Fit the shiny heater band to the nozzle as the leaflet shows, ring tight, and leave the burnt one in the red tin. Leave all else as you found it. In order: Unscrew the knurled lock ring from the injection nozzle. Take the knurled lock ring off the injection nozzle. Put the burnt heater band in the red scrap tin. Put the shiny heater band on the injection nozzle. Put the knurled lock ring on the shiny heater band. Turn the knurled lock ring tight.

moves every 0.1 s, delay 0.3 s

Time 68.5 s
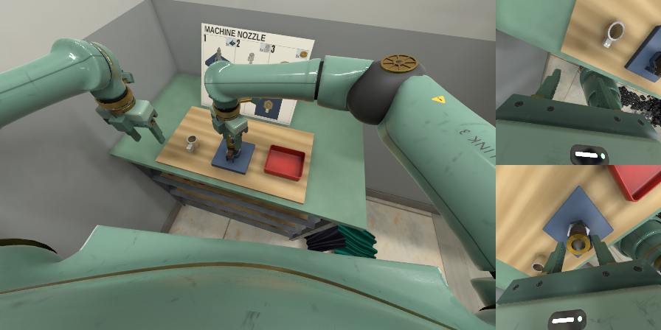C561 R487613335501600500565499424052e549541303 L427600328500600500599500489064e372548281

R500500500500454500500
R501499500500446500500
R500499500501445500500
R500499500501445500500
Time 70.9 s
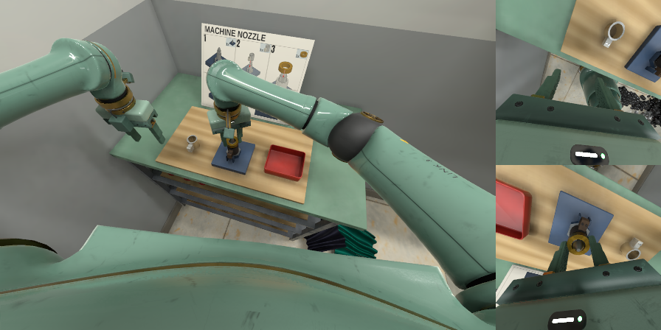C561 R487613334500600499408500461038e550562299 L427600328500600500599500489064e372548281

R500497501501449500500
R501498501501468500500
R501499500500489500500
hold
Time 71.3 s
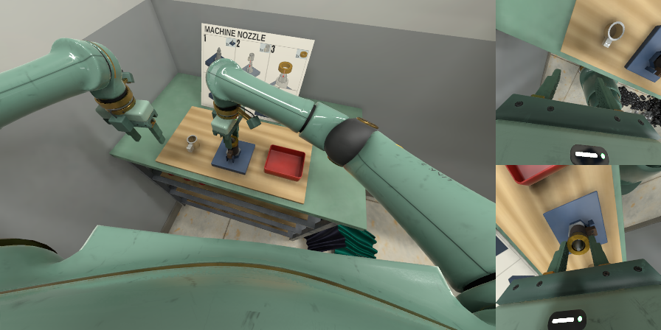C561 R487612334500600499466500406038e548565298 L427600328500600500599500489064e372548281

hold
R500494500
R500488500
R500486500
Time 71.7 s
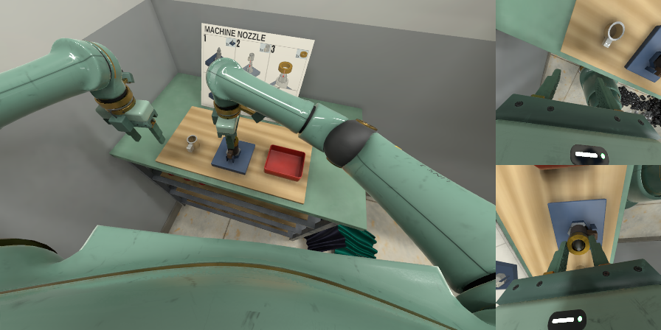C561 R487612334500600499485499401038e548565297 L427600328500600500599500489064e372548281

R502485499 L502499500
R511481494 L508499500500502500500
R522478489500501500500 L518499501500504500500
R536484484 L532499504501504500500
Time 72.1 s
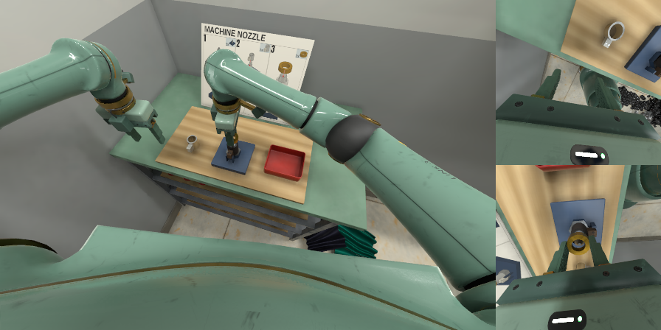C561 R487607334500600500485500401038e549562299 L427600328500600500599500489064e372548281

R547493479499502500500 L543499505501504501500
R551498477499502500500 L549499506500504501500
R551499476 L551499506500504500500
R551500476499502499500 L551499506500504499500
